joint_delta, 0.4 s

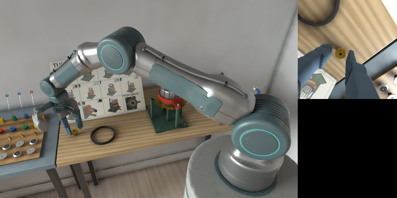R joints -67 65 62 0 53 20, 313 651 38, 0 -1 -100, -73 69 0, 36. Torso joints 187. Base. Camera -370 258 727, 80 4 -60, 4 -100 -3

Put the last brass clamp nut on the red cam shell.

R502516496500487498500 B500500500
